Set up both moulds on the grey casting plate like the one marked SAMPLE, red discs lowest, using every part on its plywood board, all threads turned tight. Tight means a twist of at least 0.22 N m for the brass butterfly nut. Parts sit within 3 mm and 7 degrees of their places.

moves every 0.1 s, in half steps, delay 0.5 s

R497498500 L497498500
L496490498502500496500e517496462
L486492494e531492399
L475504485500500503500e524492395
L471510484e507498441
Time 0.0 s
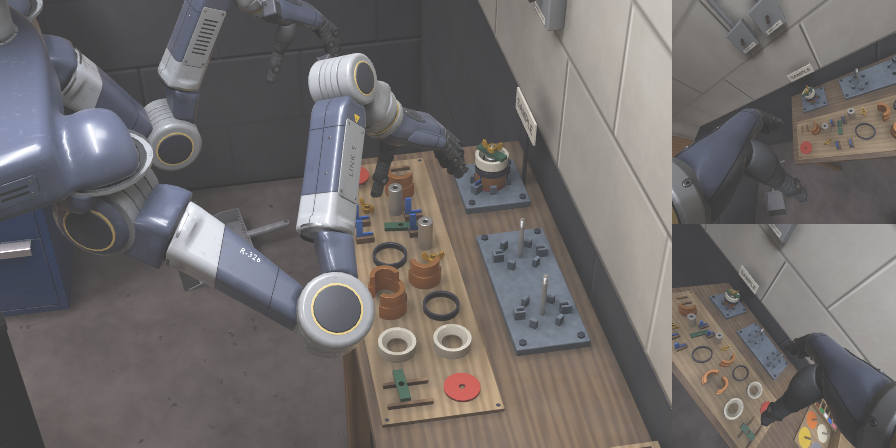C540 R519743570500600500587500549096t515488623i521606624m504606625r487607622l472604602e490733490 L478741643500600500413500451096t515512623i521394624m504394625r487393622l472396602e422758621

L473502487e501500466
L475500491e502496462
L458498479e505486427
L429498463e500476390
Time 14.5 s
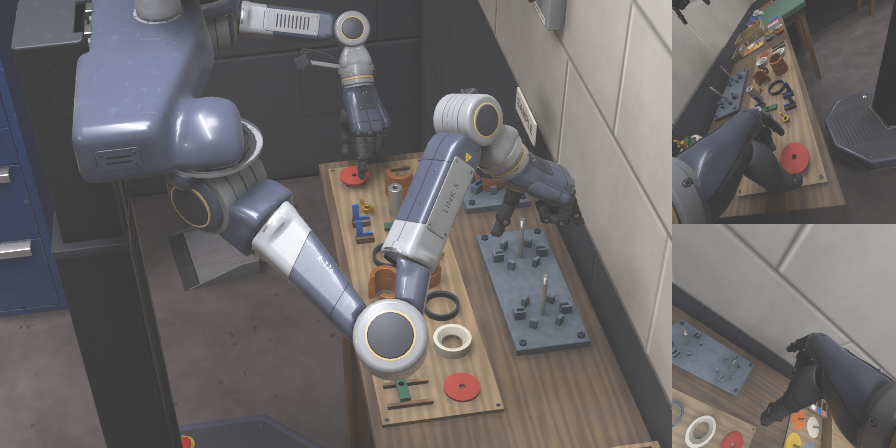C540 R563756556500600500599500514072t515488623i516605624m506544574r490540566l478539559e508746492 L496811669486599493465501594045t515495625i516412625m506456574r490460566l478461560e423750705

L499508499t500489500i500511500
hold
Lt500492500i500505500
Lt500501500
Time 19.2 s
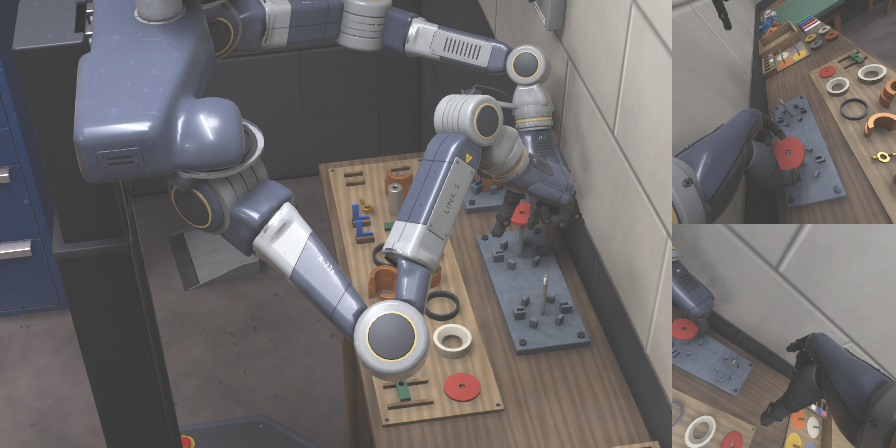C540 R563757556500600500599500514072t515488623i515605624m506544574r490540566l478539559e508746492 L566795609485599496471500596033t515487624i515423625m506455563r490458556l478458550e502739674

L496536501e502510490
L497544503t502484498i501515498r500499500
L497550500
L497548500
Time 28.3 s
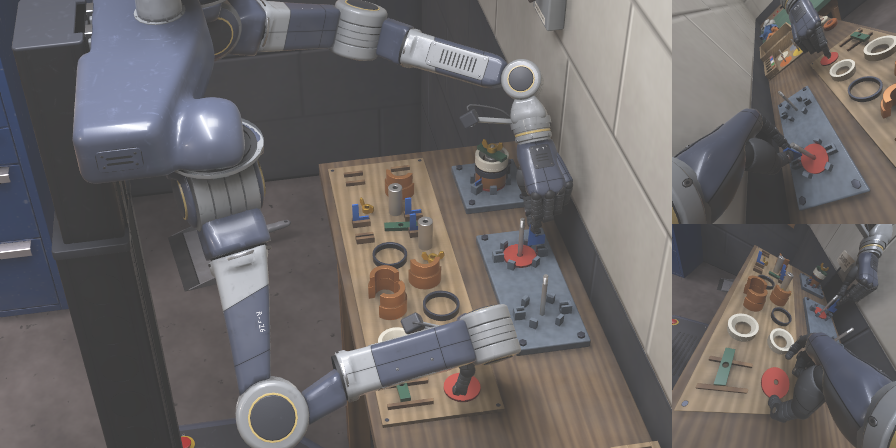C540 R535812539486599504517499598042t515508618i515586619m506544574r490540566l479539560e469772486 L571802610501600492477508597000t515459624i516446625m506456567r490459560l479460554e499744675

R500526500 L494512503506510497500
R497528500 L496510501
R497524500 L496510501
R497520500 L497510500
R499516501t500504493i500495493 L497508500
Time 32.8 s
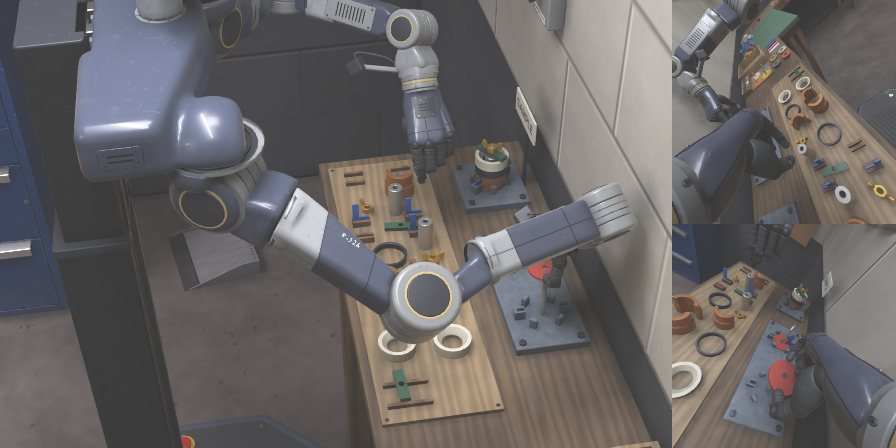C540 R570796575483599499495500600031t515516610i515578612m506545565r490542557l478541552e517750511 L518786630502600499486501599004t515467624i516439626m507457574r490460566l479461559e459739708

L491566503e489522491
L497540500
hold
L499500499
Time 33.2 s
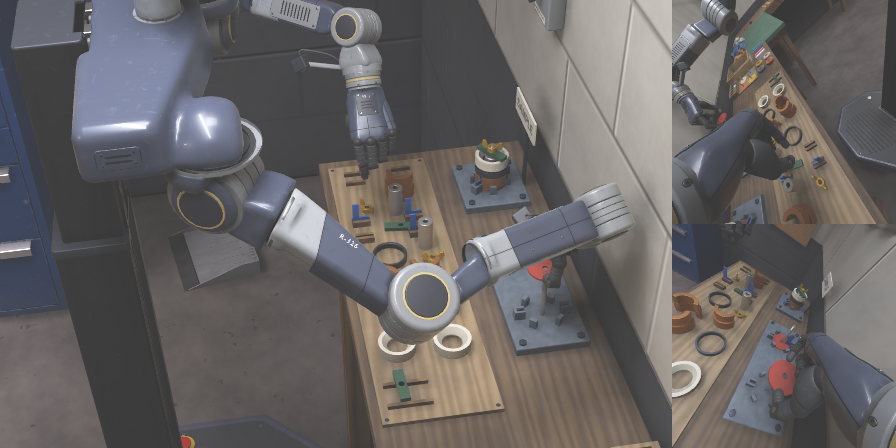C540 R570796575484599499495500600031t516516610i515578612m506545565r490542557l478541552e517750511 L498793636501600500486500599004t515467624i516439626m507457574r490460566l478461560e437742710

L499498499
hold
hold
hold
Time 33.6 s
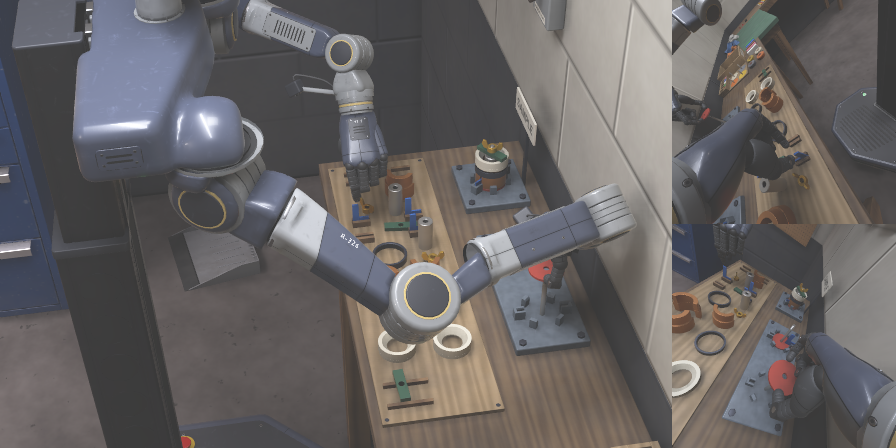C540 R570796575484599499495500600031t515516610i515578612m506545565r490542557l478541552e517750511 L496803637500600500487500599004t515467624i516439626m507457574r490460566l478461560e435745709

L500498497
hold
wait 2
R497502497502500496500 L497510500
R496504496503500494500t499502499 L496522498
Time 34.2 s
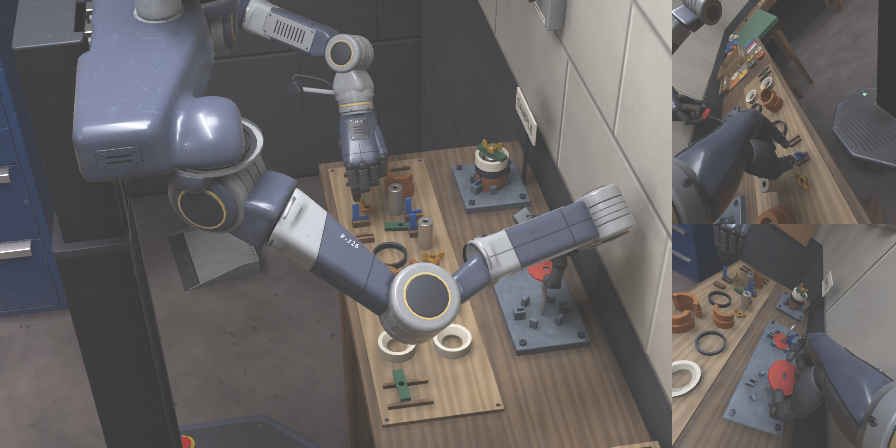C540 R570796575484599499495500600031t515516610i515578612m506545565r490542557l478541552e517750511 L497802637501600500487500599004t515467624i516439626m507457574r490460566l478461560e435745709

R496508496 L496530498
R497510497501500499500 L497530500
R499514499t500502500 L497526500501502501500
R499516499 L500518500t500496500i500504500
R497524500 L500508500500500500500t500495500i500505500
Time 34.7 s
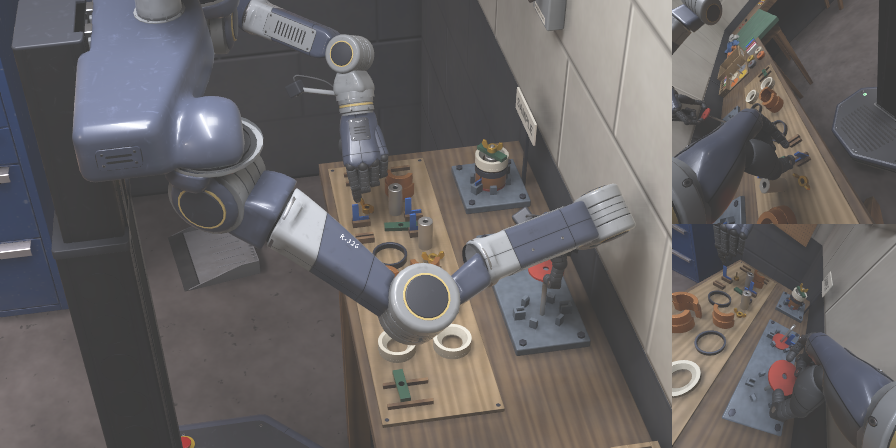C540 R570796575486599500495499600031t515516610i515578612m506545565r490542557l478541552e516751510 L497804637500600500487500599004t515467624i516439626m507457574r490460566l478461560e435746709

R497536500 Lt500495500i500506500
R499546499 Lt500495500i501506500
R499550499 Lt500495500i501506500
R496548498e497512508
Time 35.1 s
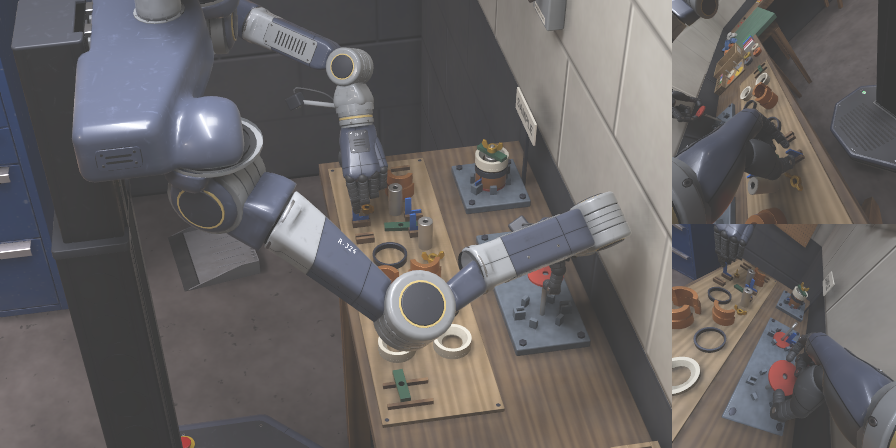C540 R570799575487599501495498600031t515515610i515578612m506545565r490542557l478541552e515752510 L496810637500600501488499599004t515467624i516439626m507457574r490460566l478461560e435748708

R494548500e495512510 Lt501496498i501506498l501499499
R494538497499500499500e497510508 Lt501492497i501507497m500500497r500500497l501500497
R496524498 Lt501491496l501500497
R494516500 Lt501491497i501504498m500500497r500500497l501500497
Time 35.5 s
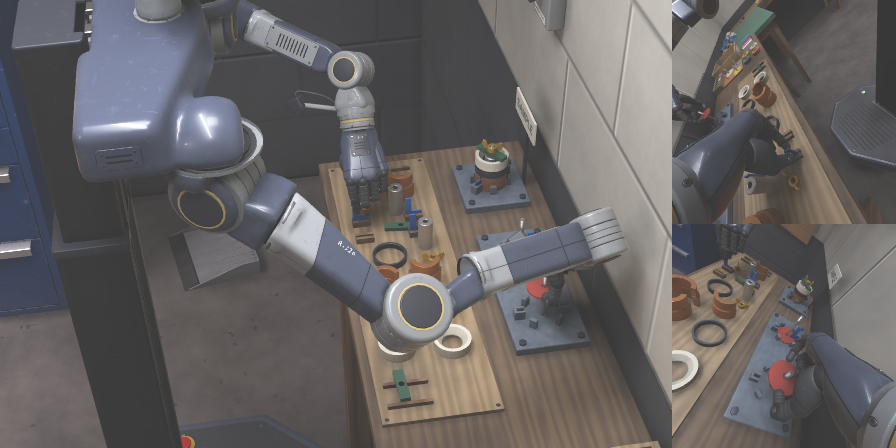C540 R570807575487599501495498600031t515515610i515578611m506545563r490542557l478541552e514755512 L496811637500600500487500599000t515461625i516445626m507457574r490460566l478461560e435749707

R494512500 Lm500500497r500500497l501499497
hold
Lm500500497r500500497l500500498
hold
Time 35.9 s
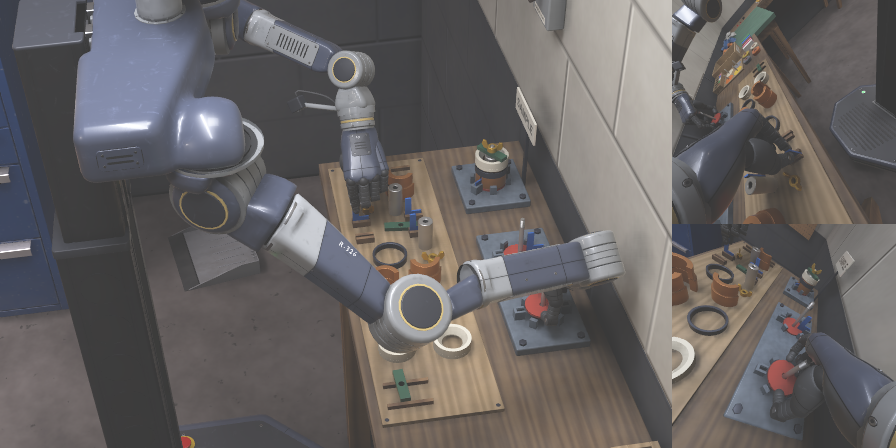C540 R570816574487599501495499600031t515515610i515578611m506545564r490542557l478541552e514757514 L497811637500600500487500599000t515462625i517449625m507456572r490460564l479461558e435749707

Li500503498m500500497r500499498l500499498
hold
Rt501502499
Rt500501500i500499500 L497498500t501492497m500499499r500499499l500499499
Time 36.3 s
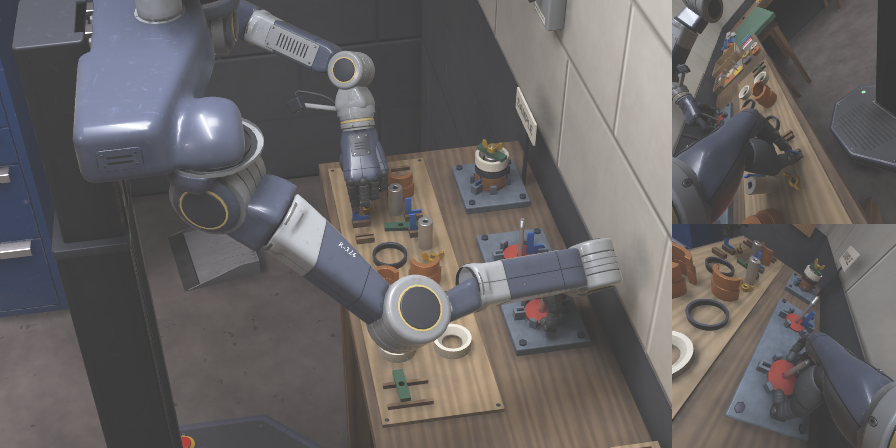C540 R570818574487599501495499600031t515516610i515578611m506545564r490542557l478541552e513758514 L497811637500600500487500599000t515462625i517449625m507456569r490460561l479460555e435749707

R494496500t499500500i500499500 L497494500
R494494500t499498503i500501503 L503480497500494500500i501502499r500498499
R494494500t499498504i500503505 L510464493500482500500t501492498l500500501
R494472500t500498503 L522456488499464499500i500502499
R494438500t501499502 L536458483499444499500m500500501r500500501
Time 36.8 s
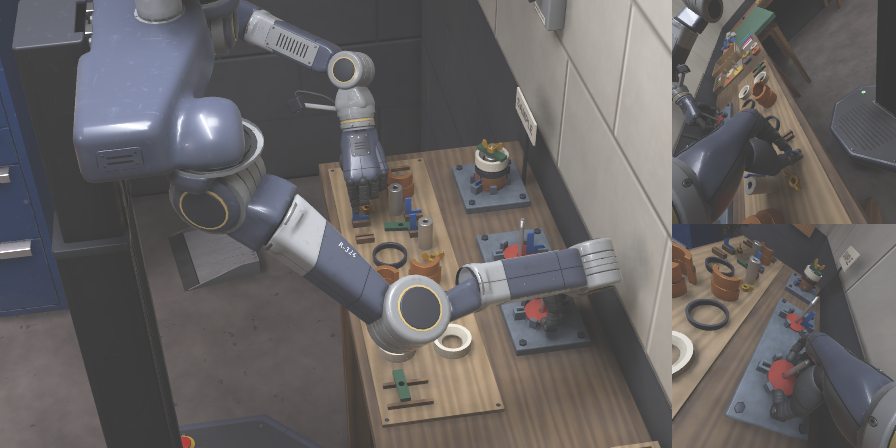C540 R570818574487599501495499600031t515516610i515578611m506545564r490542557l478541552e513758514 L497811637500600500487500599000t515462625i517449625m507456566r490459559l479459553e435749707

R479418498501504499500t501499502m500500499 L543462479499434499500
R448420497500510497500e470502440 L542466477499432499500
R417434494499516496500t500499501m500499500r500500501l500500501e448518428 L542468477499432499500
R397456490499522493500t500499500i500502500m500499504r500498503l500499502e427534429 L542470477499432499500
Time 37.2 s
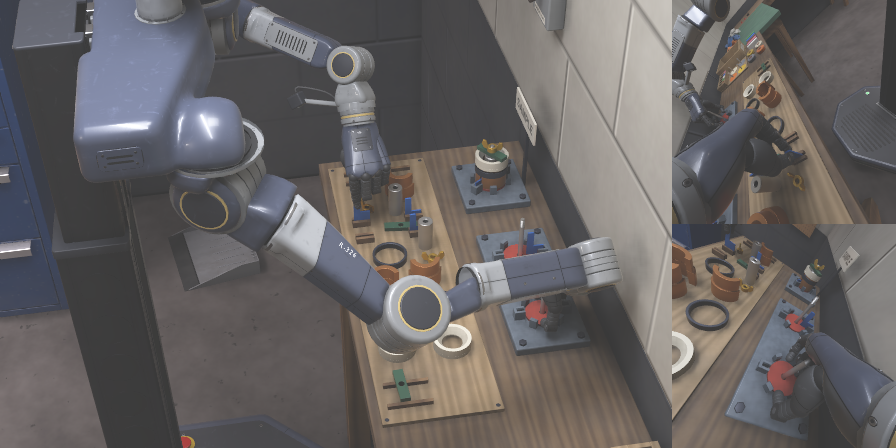C540 R570818574487599500495499600034t514514613i515580615m506545565r490542557l478541552e514757513 L499806636500600500478500597000t515463625i517449625m507455565r490458558l478459552e434748708

R387472491499524493500t500498500m500499507r500498504l501498503e412544440 L543472479499432499500
R380478493499524493500t500498500i500503500m500500506r500498504l501498503e405546452 L546480479499430499500
R377478492499526493500t500498500m500500505r500498503l501499503e402544463 L549488479499428499500
R376480494497526494500m500500503r500499503e400540473 L547494477500428497500
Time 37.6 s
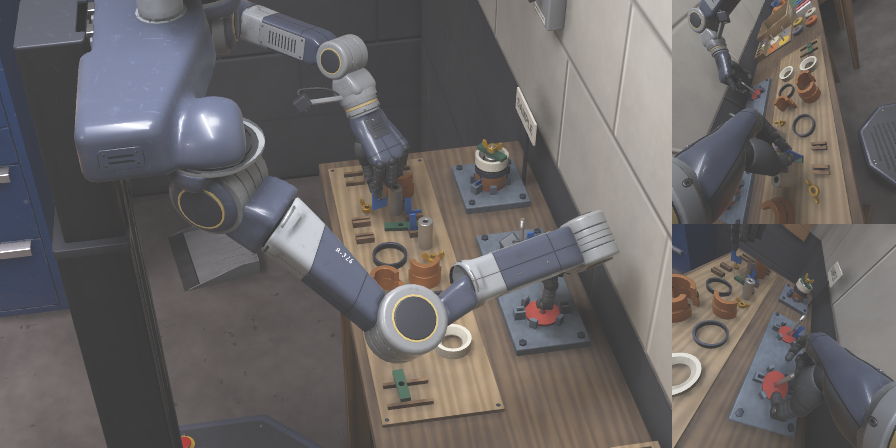C540 R563802574489599501500499600035t515512616i515581616m506545564r490542557l478541552e507758502 L508798632500600500435501576000t515463625i517449625m507455566r490458558l478459553e437753706

R381480494497526494500m500500503l500500502e404536486 L546498476501428499500
R398482494497522497500l500500502e420526494 L546502479501428499500
R425488494499514499500r500501501 L546502479501428499500
R462496498499506499500r500501501 L547502477501428499500e593504418
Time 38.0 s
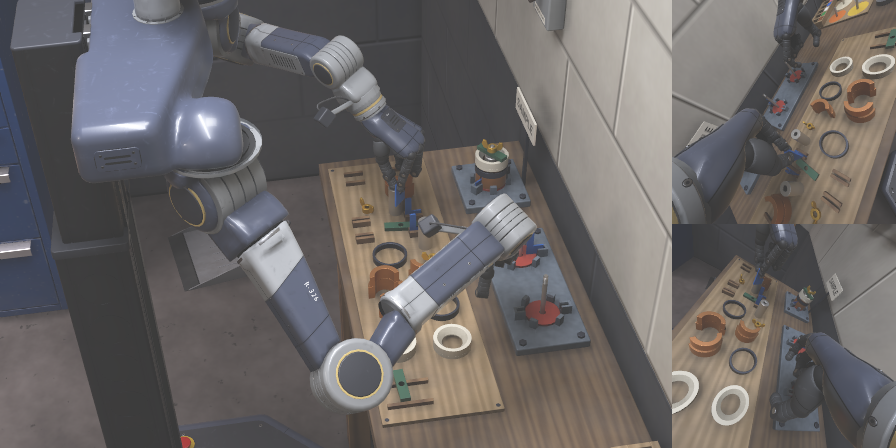C540 R539796572495600501519499598038t515510616i515583616m506543571r490540562l479539556e486768490 L518793627502600499406502534000t515463625i517449625m507455566r490458558l478459553e450767695

R489500500r500501501l500500501 L543504479501434499500e586492424
R497500500499500501500 L532502484501450499500
L520502489501466499500
L514500492501474499500
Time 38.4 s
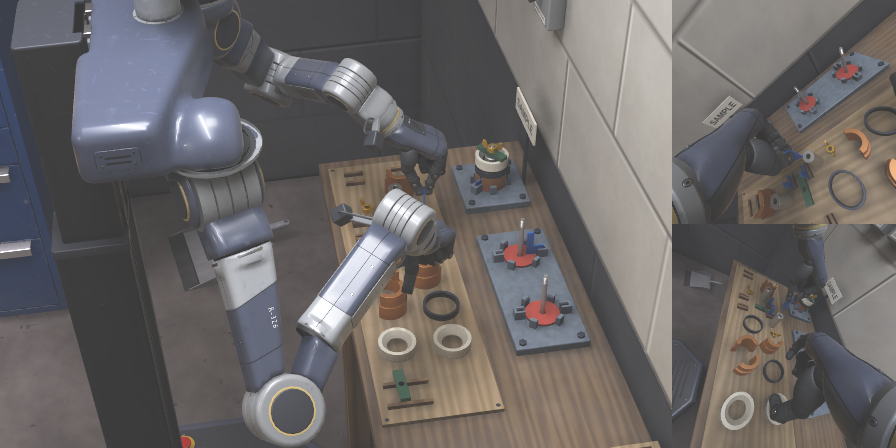C540 R516792571500600501536499593039t515509616i515584616m506543574r490539564l479539558e468774488 L529792623504600500402504480000t515463625i517449625m507455566r490458559l478459553e468775678

L513500488500476500500e541470483
L516502485500474500500e577414515
L527510488500460500500e604370511
L540516490501440501500e597374471
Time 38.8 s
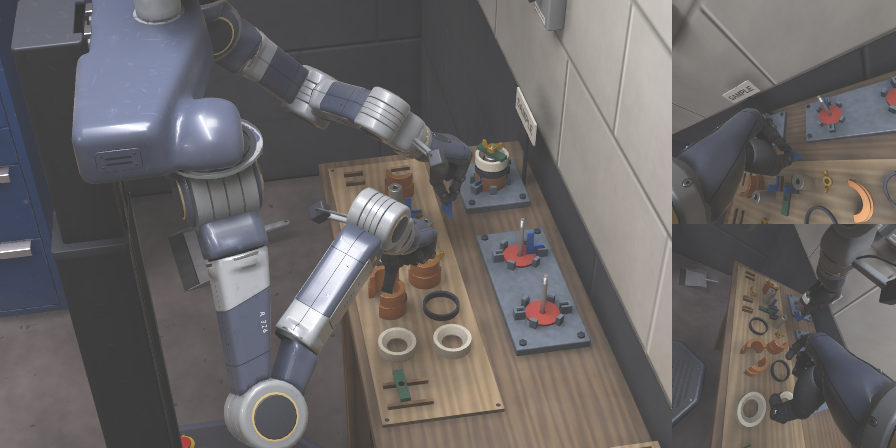C540 R513792571500600500538500593039t515509616i515584616m506543574r491540565l479539560e467775488 L538792619504600502419505441000t515463625i517449625m507455566r490458559l478459553e482773665

L547516483501428499500e571410430
L547516477501428499500e546446412
L543520479500432500500e528474405
L541520483500438500500e514486404
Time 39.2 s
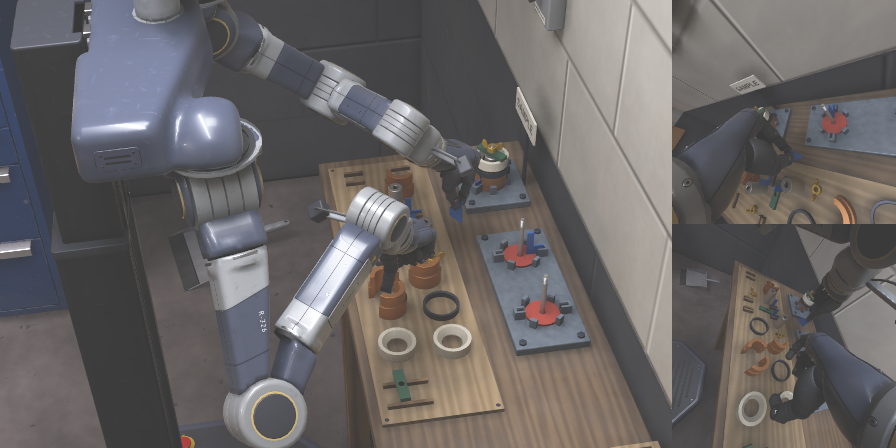C540 R513792571500600500538500593039t515509616i515584616m506543574r491540566l479539560e467774488 L542793616504600504433506426000t515463625i517449625m507455566r490458559l478459553e497757664

L537518487501444499500
L531516490501452499500
L521512494500464500500
L510506499500482500500
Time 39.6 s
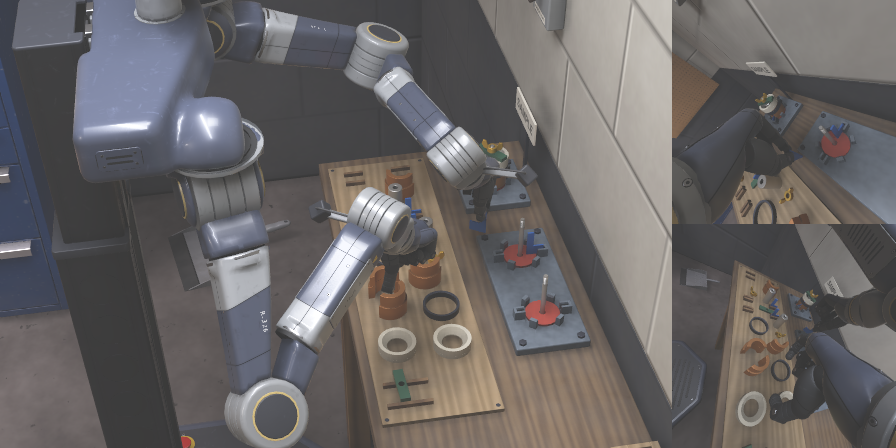C540 R513792571500600500538500593039t515509616i515584616m506543574r491540566l479539560e467775488 L552798612501600507479507403000t515463625i517449625m507455566r490458559l478459553e509744647

hold
L498498504500500497500
hold
hold
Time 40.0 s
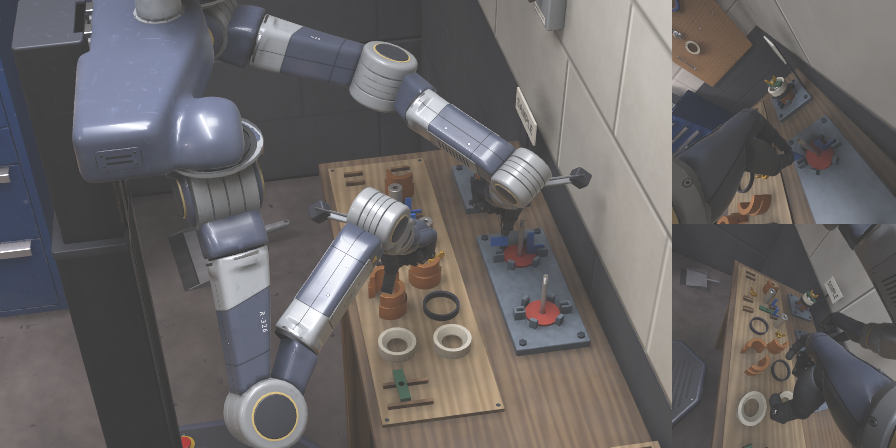C540 R513792571500600500538500593039t515509616i515584616m506543574r491540566l479539560e467774488 L560802609498600508518508402000t515463625i517449625m507455566r490458559l478459553e509741627

hold
L496498501
L494498503
hold
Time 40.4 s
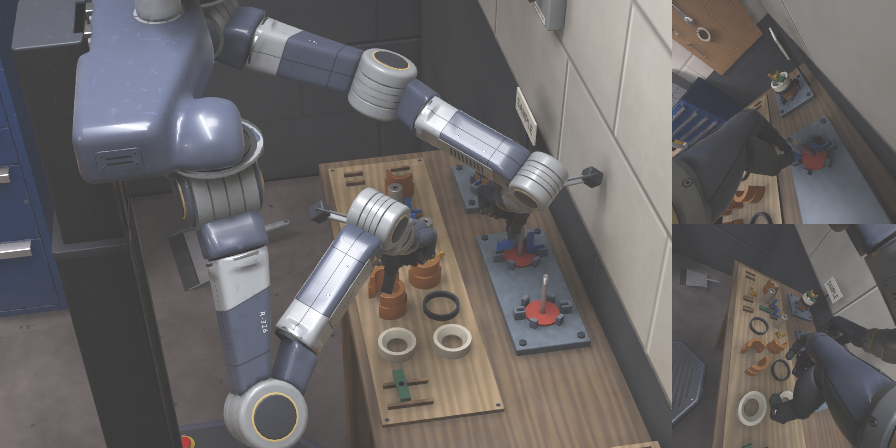C540 R513792571500600500538500593039t515509616i515584616m506543574r491540566l479539560e467774488 L561802608499600508523508403000t515463625i517449625m507455566r490458559l478459553e509740626

hold
hold
L500504506496498501500
L501508510493498501500
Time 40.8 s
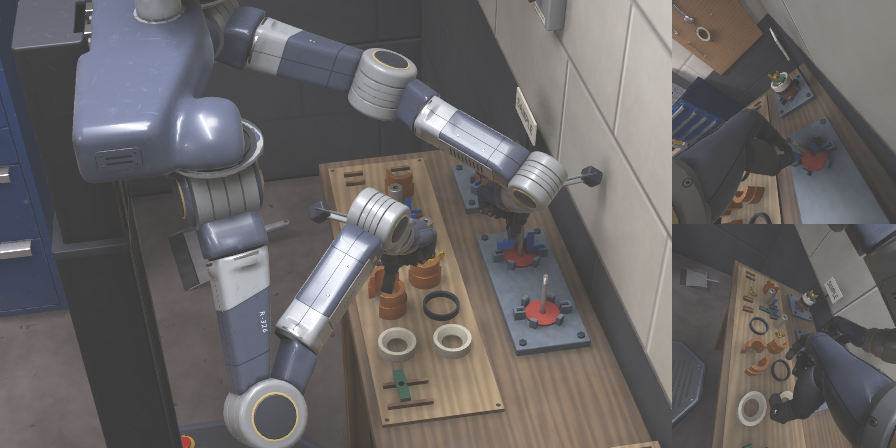C540 R513792571500600500538500593039t515509616i515584616m506543574r491540566l479539560e467774488 L561802608499600508523508403000t515463625i517449625m507455566r490458559l478459553e509741626

L500510508494498500500
L498510504
L497510503
L496508501
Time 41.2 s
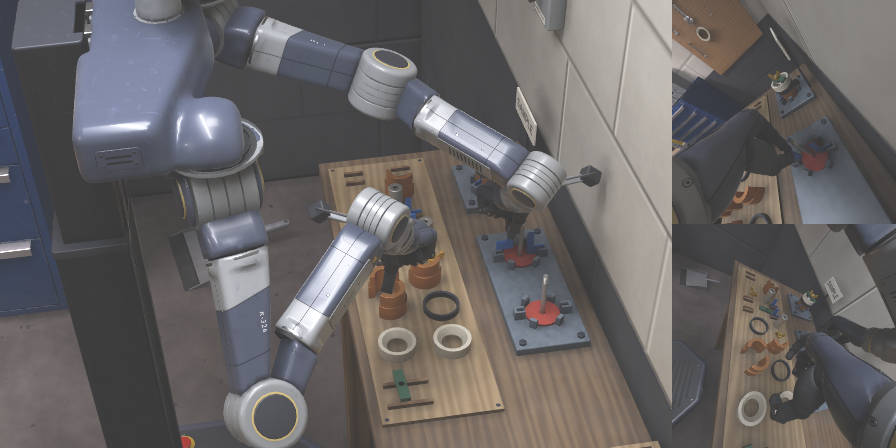C540 R513792571500600500538500593039t515509616i515584616m506543574r491540566l479539560e467774488 L561802609499600507523508403000t515463625i517449625m507455566r490458559l478459553e509741626

L496508501
L496508501
L496506501
L494504503
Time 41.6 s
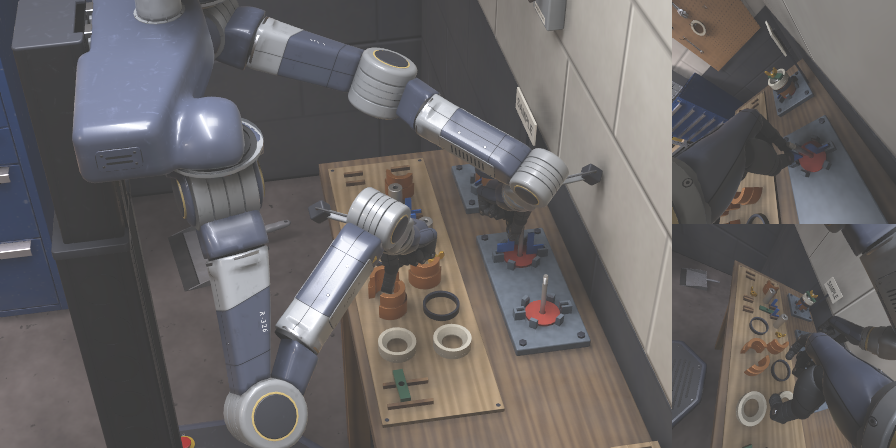C540 R513792571500600500538500593039t515509616i515584616m506543574r491540566l479539560e467774488 L562805610498600504524504403000t515463625i517449625m507455566r490458559l478459553e509742627

hold
L496500501
hold
hold
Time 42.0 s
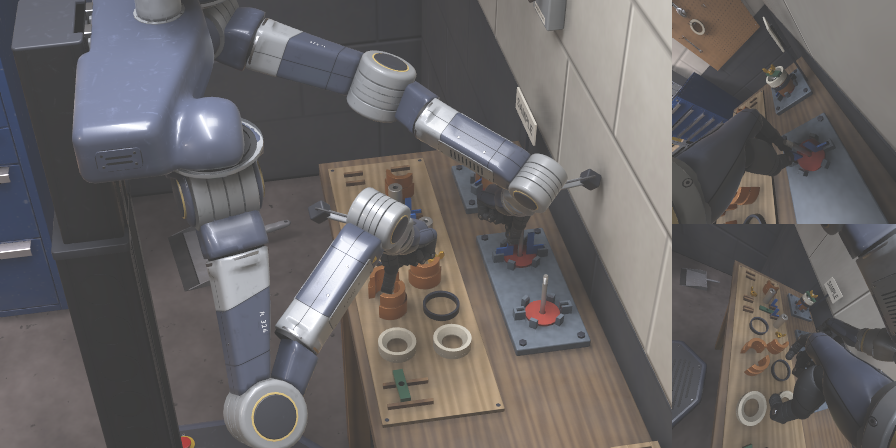C540 R513792571500600500538500593039t515509616i515584616m506543574r491540566l479539560e467774488 L561807610498600504524504403000t515463625i517449625m507455566r490458559l478459553e508743627

hold
Re519476476
Re534450454
Re538438450
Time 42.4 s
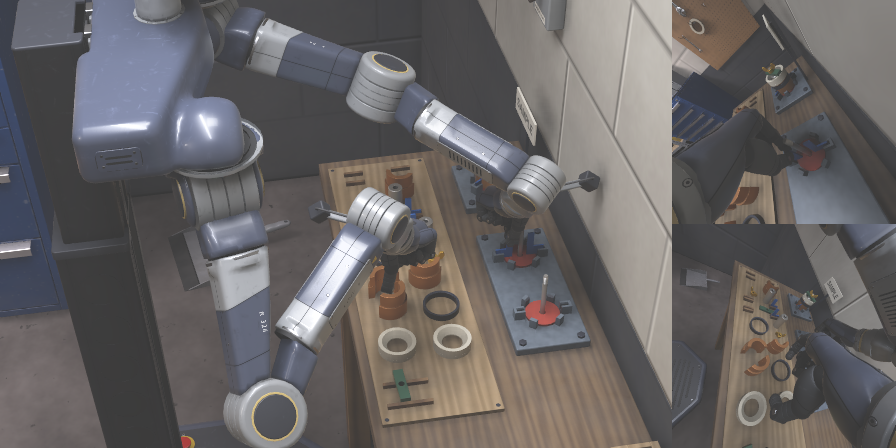C540 R513792571500600500538500593039t515509616i515584616m506543574r491540566l479539560e467774488 L561807609498600504524505403000t515463625i517449625m507455566r490458559l478459553e508743627

Re537436457
Re535432461
Re535430467
Re536428471
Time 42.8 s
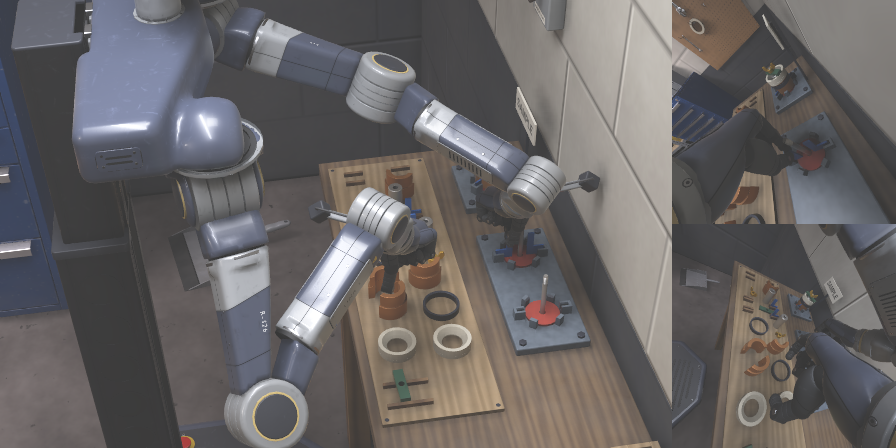C540 R513792571500600500538500593039t515509616i515584616m506543574r491540566l479539560e470769483 L561807609498600504524504403000t515463625i517449625m507455566r490458559l478459553e508743627

Re536426477
Re536424483
Re536422488
Re531432495
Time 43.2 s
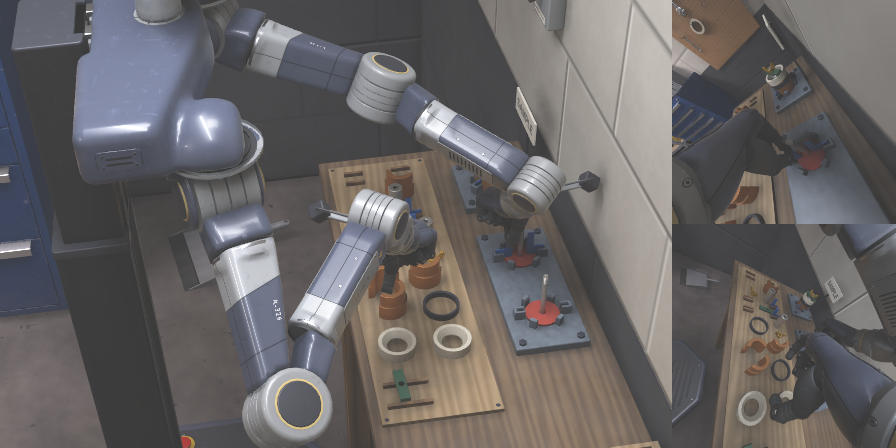C540 R513792571500600500537500593039t515509616i515584616m506543574r491540566l479539560e478755475 L561807609498600504524505403000t515462625i517449625m507455566r490458559l478459553e508743627

hold
hold
hold
R497502514500514503500 Lt502493498i500501499
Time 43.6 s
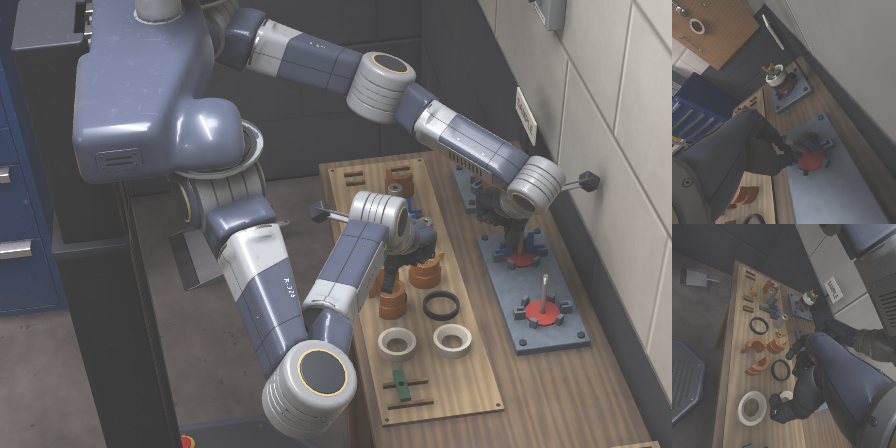C540 R513792571500600500538500593039t515509616i515584616m506543574r491540566l479539560e486738471 L561807609498600504524505403000t515462625i517449625m507455566r490458559l478459553e508743627

R495506527501530504500 Lt501497499
R493510534503542506500 Lt500501500i500499500
R493514537504548504500 L496496504500502500500t500502500i500498501
R493518534504544504500 L488482508499510499500t500502500i499496501
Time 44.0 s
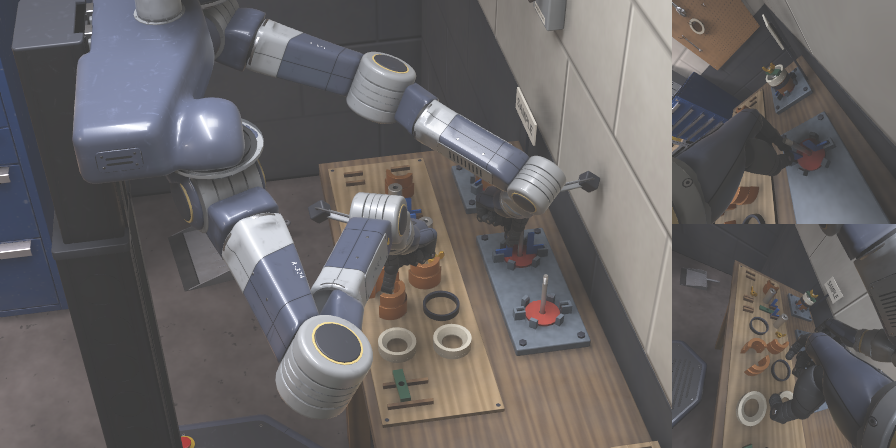C540 R513792571500600500538500593039t515509616i515584616m506543574r491540566l479539560e488734470 L561807609498600504524505403000t515462625i517449625m507455566r490458559l478459553e508743627

R495518527503532503500 L480470516500522497500t500498500i499498501
R497510514501518501500 L470476526499534496500t500501500i499497501e500510591
R497504506 L458490531499544496500t500509499i498487500m500501503r500500502l500501502e492514599
L454496536497552497500t500518499i498479500m500501505r500500503l500501504e482516603
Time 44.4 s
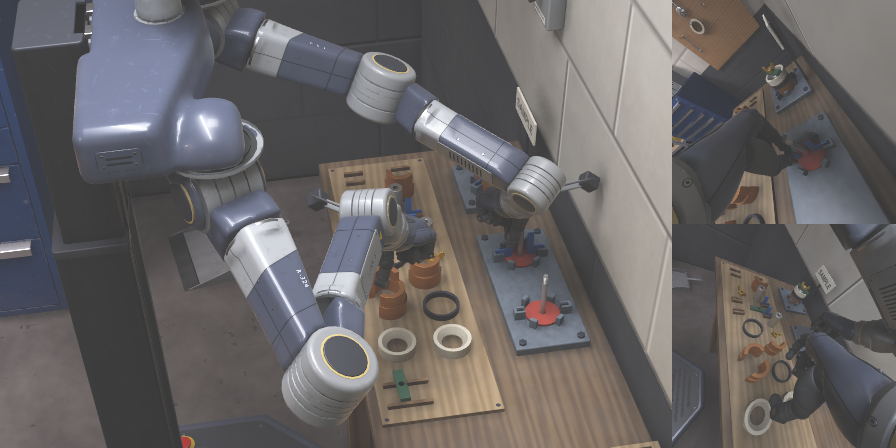C540 R512794576496600502559500581039t515509616i515584616m506543574r491540566l479539560e489749477 L561807609498600504524504403000t515465625i517450625m507455566r490458559l478459553e508743628

L449494537496558496500t500514499m500500506r499499504l500500503e473510608
L442494544496562496500t500506500i500490499m500500502r499500502l500500502
L432494551496564496500m500500502r500500502l500500502
L424494556497558497500m500500502e439490621
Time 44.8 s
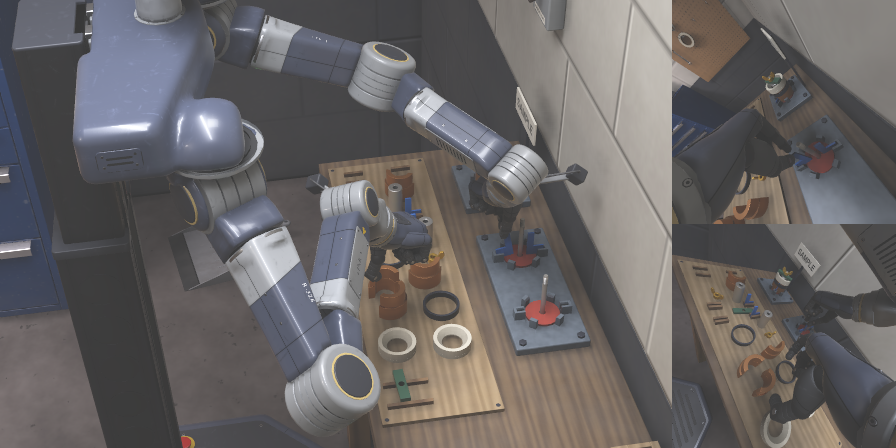C540 R512797581495600506574500567039t515509616i515584616m506543574r491540566l479539560e489757482 L556803613501600504505504400000t515466625i516446626m507456566r490458559l478459553e508746646

L416492563496550498500t500499500r500500502e429478617
L412492567497538500500m499500502r500501501e418478608
R497498500 L409492567497524500500r500501501l501501501e413476594
L416492560499516499500m500500501r500501501e417470578
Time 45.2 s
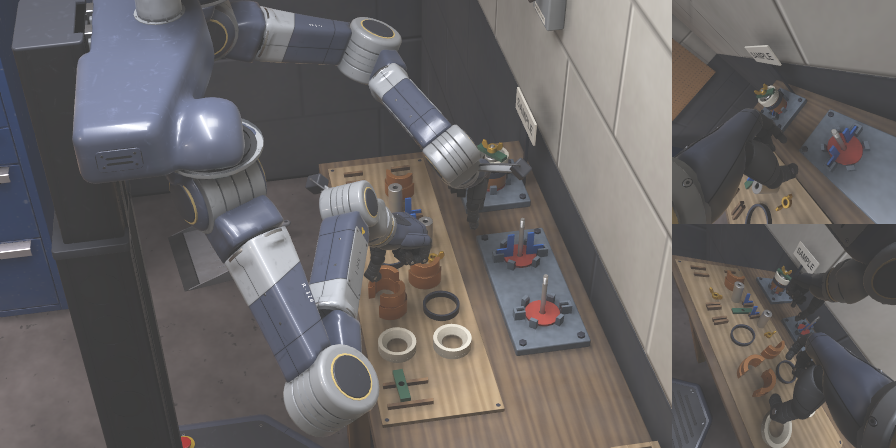C540 R512797581495600506574500568039t515509616i515584616m506543574r491540566l479539560e489757482 L545802622505600500461502408023t515480624i515428626m507456571r490458562l478459557e499747672

L434494549500510500500e432472556
L457496533r500501501
L480498514
L494500503r500501501
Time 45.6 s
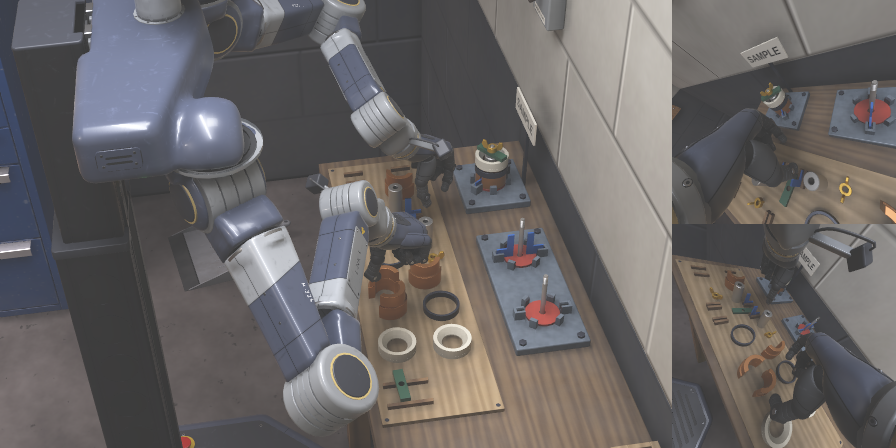C540 R512797581495600505574500568039t515509616i515584616m506543574r491540566l479539560e489757482 L527801636506600495433500426022t515479624i515428625m506456574r490458564l478460558e482743695

hold
hold
hold
hold
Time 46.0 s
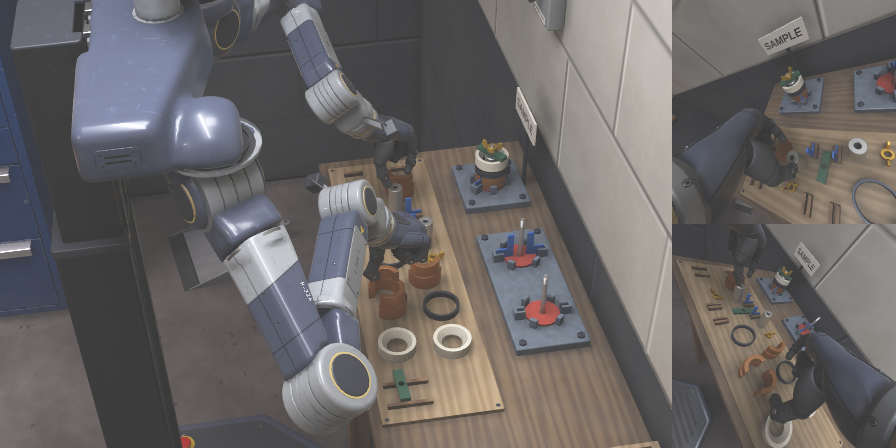C540 R511797581495600505574500568039t515509616i515584616m506543574r491540566l479539560e489757482 L514800645506600494428500430022t515479624i515428625m506456574r490459565l479461559e471739704

hold
hold
Ri500501501
Rt500496504i499506505
Rt501489508i499513508 L499498499
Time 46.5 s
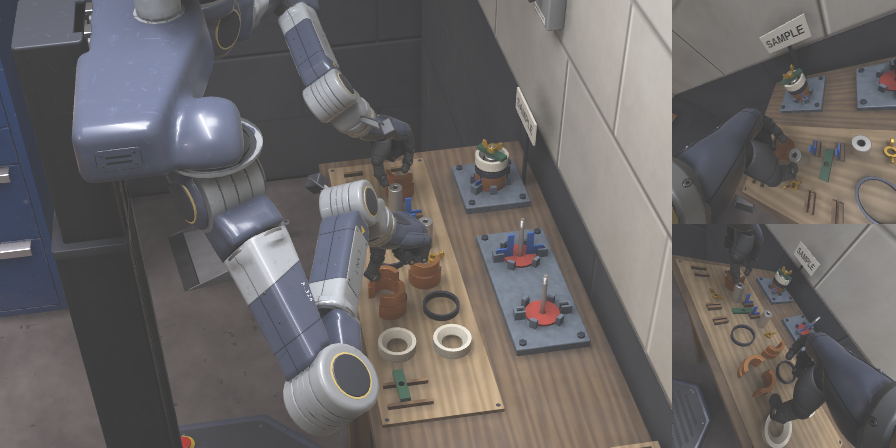C540 R512797581495600505574500568039t515509616i515584616m506543574r491540566l479539560e489757482 L514800645506600494428500430022t515479624i515428625m506456574r490460566l479461559e471739703

Rt498483507i500514506
Rt497484503i501511503
Rt501490500i501508500 L500500500
Rt502495499
hold
Rt500499500
hold
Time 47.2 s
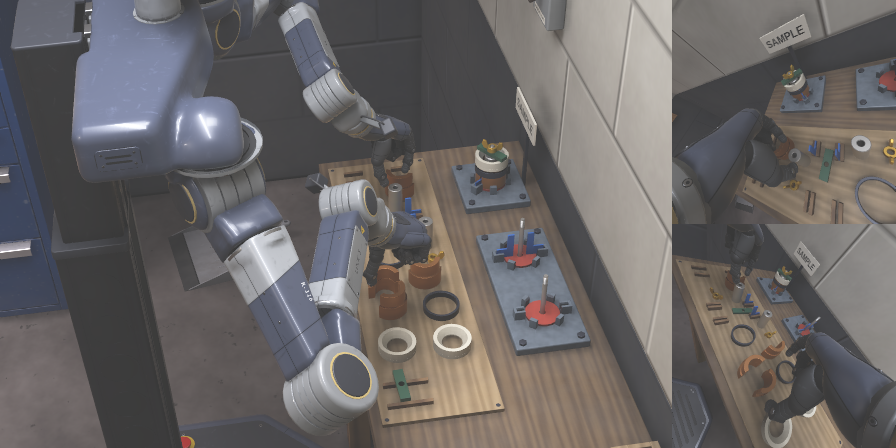C540 R512797581495600505574500568061t514495624i515599624m506543574r491540566l479539560e489757482 L514800645506600494428500430022t515479624i515428625m506456574r490460566l479461559e472739703

hold
hold
R499522501t500505501i500491501 L497508497
R500540503499498499500t500512501i500484501 L497520497
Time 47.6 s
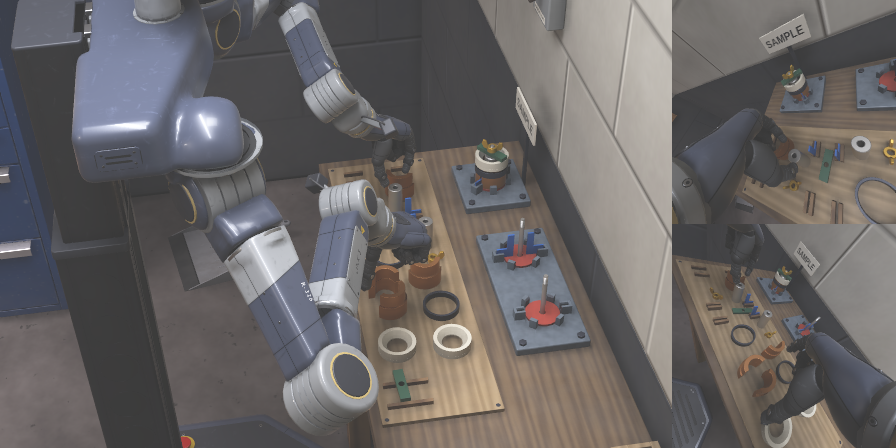C540 R512797581495600505574500568071t516488623i515605624m506543574r491540566l479539560e489757482 L514800645506600494428500430022t515479624i515428625m506456574r490460566l479461559e472739703

R499530501t500511501i500484501 L499530499
Rt500513500i500487500 L500534500
R499500499t500512500i500493500 L497528500
Rt500511500i500495500 L497518500
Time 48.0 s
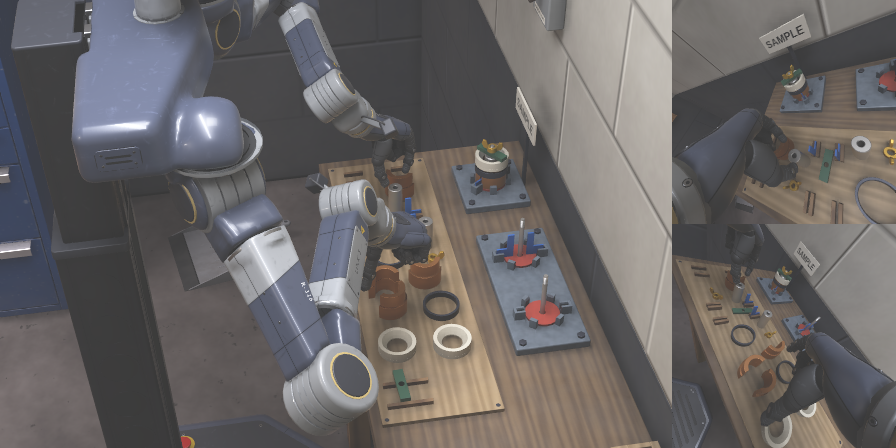C540 R512797581495600505574500568071t515488623i515605624m506543574r491540566l479539560e488758482 L514800645506600494428500430022t515479624i515428625m506456574r490460566l479461559e472739703

Rt500505500i500493500m500500499
Rt500502500i500498500m500500499 L499502499
Rt500504500i500495500
Rt500502500i500502500m500500501 Lt500491500i500508500
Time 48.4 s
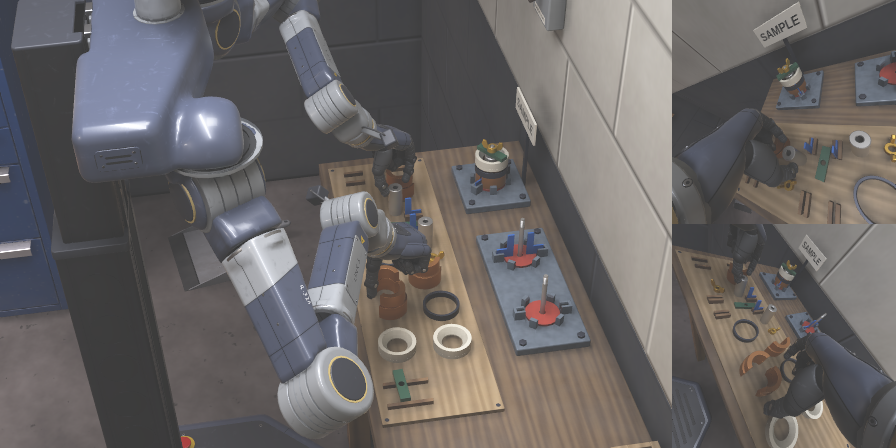C540 R512802581496600505573500568047t515503624i515585625m506543574r491540566l479539560e487759482 L514807645506600494428500430022t515479624i515428625m506456574r490460566l479461559e471742702

Rt500501500m500500501 Lt500497500i500502500
Lt501491498i501508498m500500498r500500498l500500499
Lt500495500i500505500m499500500r500499500l500500501
Lt500497500i499503500r500500501l500500501
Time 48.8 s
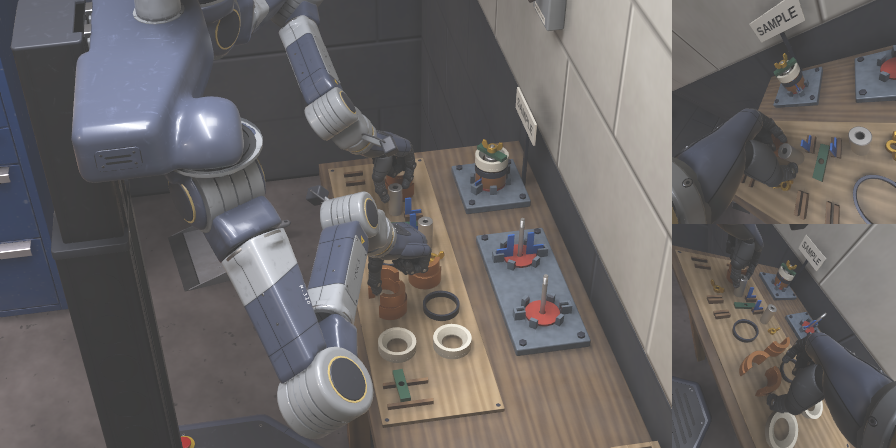C540 R512802581496600505573500568036t515511624i515580625m506544574r491540566l479539560e487759482 L514809645506600494428500430022t515479624i515428625m506456574r490460566l479461559e471743702

Lt500501500i500499500m500500501r500500501
Lt501492498i501507498m500500498r500500498l501500498
Lt501485495i502514495m500500497r500500497
Lt501483495i502516495m500500497r500500497l501500497
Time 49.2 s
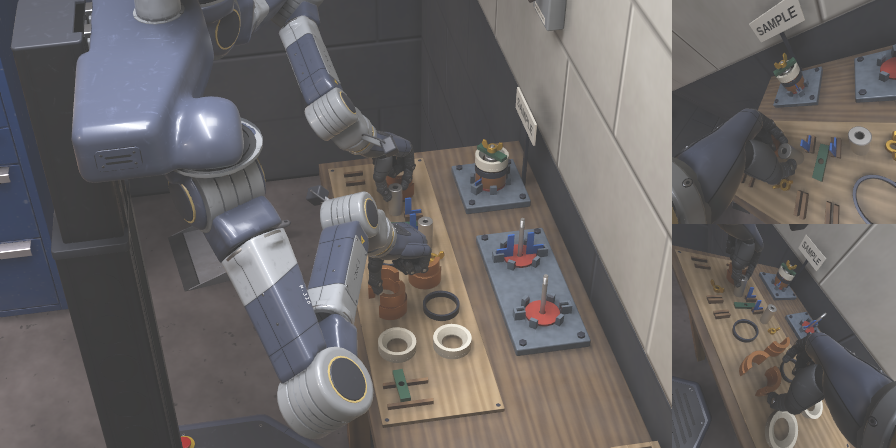C540 R512802581496600505573500568035t515512624i515581625m506544574r491540566l479539560e487759482 L514809645506600494428500430011t515471624i516434625m506456573r490460565l478461559e471743702

Lt501482495i502517495m500500497r500500497l501500497
Lm500500497r500500497
Lm500500497r500500497l500500498
Lm500500497r500500497l500500498
Lt501486496i502514496m500500497l500500498
L497498500t501492498i502508498m500500497r500499497l500499498e504494502
